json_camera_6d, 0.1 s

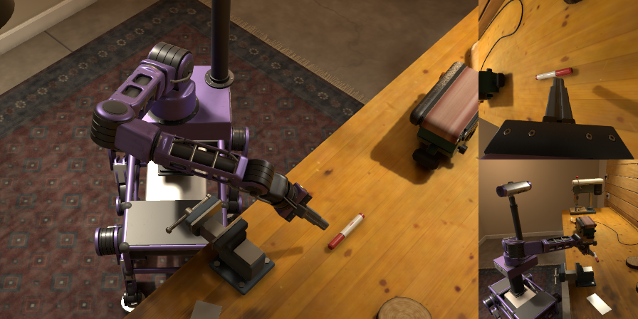R 203 157 1604, 67 49 57, -66 74 14, 0. Camera 1404, 4 -63 -78
{"arm": {"position": [0.203, 0.157, 1.604], "rotation": [0.353, 0.463, -0.813, -0.657, 0.741, 0.136], "gripper": 0.000}}

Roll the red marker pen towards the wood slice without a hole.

{"arm": {"position": [0.215, 0.169, 1.602], "rotation": [0.368, 0.465, -0.806, -0.648, 0.750, 0.137], "gripper": 0.000}}
